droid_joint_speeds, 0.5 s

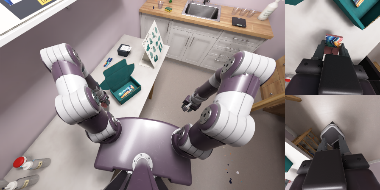R joints 19 13 43 114 0 8 14, 312 -274 138, 0 0 -100, -54 -84 0, 40. L joints 36 14 50 109 -2 8 -45, 276 346 119, 0 0 -100, -19 -98 0, 48. Torso joints 809. Base. Camera 5 10 846, 46 7 -88, 14 -99 0

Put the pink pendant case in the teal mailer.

[0.00, 0.00, 0.00, 0.00, 0.00, 0.00, 0.00, 0.57, -0.74, 0.30, -0.17, -0.46, -0.07, 0.34, -0.15, 0.59, 0.000, 0.000, 0.000, 0.000]
